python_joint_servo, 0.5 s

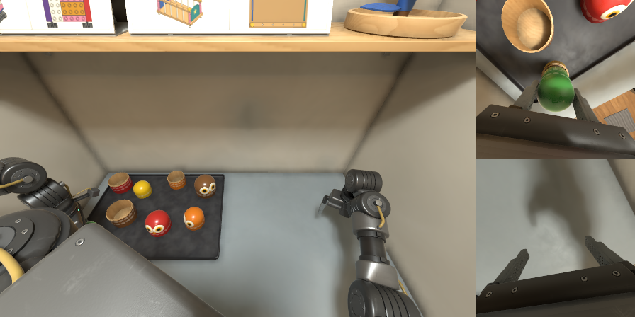R joints 37 -10 -9 70 -7 -109 20, 612 -117 102, 0 0 -100, 0 -100 0, 110. L joints 83 116 -114 115 -61 -9 65, 134 627 124, 0 0 -100, -35 -94 0, 63. Torso joints 794. Base. Head 29 43. Camera 123 40 737, 64 35 -68, 48 -88 0
right.servo_j([0.646, -0.170, -0.156, 1.229, -0.123, -1.895, 0.343])
right.gripper.move(0.110)
left.servo_j([1.444, 2.019, -1.986, 2.005, -1.060, -0.163, 1.141])
left.gripper.move(0.063)
torso.move(0.794)
base.move(0.000, 0.000, 0.000)
head.move(0.498, 0.750)

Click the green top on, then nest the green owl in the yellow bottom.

right.servo_j([0.644, -0.169, -0.156, 1.227, -0.123, -1.891, 0.343])
left.servo_j([1.546, 1.957, -2.232, 1.917, -0.913, -0.207, 1.433])
left.gripper.move(0.053)
torso.move(0.796)
